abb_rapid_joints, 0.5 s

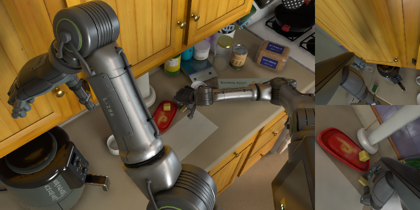R joints -13 54 108 15 -72 44, 415 -684 929, -17 -26 -95, 85 -53 0, 13, tips 20 33 127, 21 77 128, 7 51 86, -12 48 76, -25 47 69. L joints 119 -1 34 12 -111 33, 709 -123 1640, -2 -1 -100, -100 0 2, 114, tips 18 13 147, 25 -124 148, 5 -125 149, -15 -125 145, -33 -123 122. Torso joints 905. Camera 459 249 2151, 6 -60 -80, -99 -10 0
T_ROB_R: MoveAbsJ [-13.3,54.2,108.0,14.5,-72.4,43.6], vmax, fine, tool0;
T_ROB_R: g_MoveTo 13.4;
T_ROB_R: Set_thumb [20.4,32.9,126.9];
T_ROB_R: Set_index [21.1,76.8,128.0];
T_ROB_R: Set_middle [7.3,51.4,85.8];
T_ROB_R: Set_ring [-11.8,47.6,76.5];
T_ROB_R: Set_little [-25.0,46.6,69.0];
T_ROB_L: MoveAbsJ [119.1,-0.6,33.7,12.1,-111.2,33.1], vmax, fine, tool0;
T_ROB_L: g_MoveTo 114.2;
T_ROB_L: Set_thumb [17.9,12.6,147.0];
T_ROB_L: Set_index [25.1,-124.1,148.4];
T_ROB_L: Set_middle [4.8,-124.5,149.1];
T_ROB_L: Set_ring [-14.9,-125.1,144.7];
T_ROB_L: Set_little [-33.4,-123.0,122.4];
Set_torso [904.8];

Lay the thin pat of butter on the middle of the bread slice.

T_ROB_R: MoveAbsJ [-13.2,52.2,106.2,13.1,-70.5,42.0], vmax, fine, tool0;
T_ROB_R: g_MoveTo 16.5;
T_ROB_R: Set_thumb [20.8,31.2,128.0];
T_ROB_R: Set_index [20.6,80.1,130.0];
T_ROB_R: Set_middle [7.2,51.5,88.9];
T_ROB_R: Set_ring [-11.8,47.7,78.2];
T_ROB_R: Set_little [-25.4,46.6,70.6];
T_ROB_L: MoveAbsJ [119.1,-0.6,33.6,12.1,-111.1,33.1], vmax, fine, tool0;
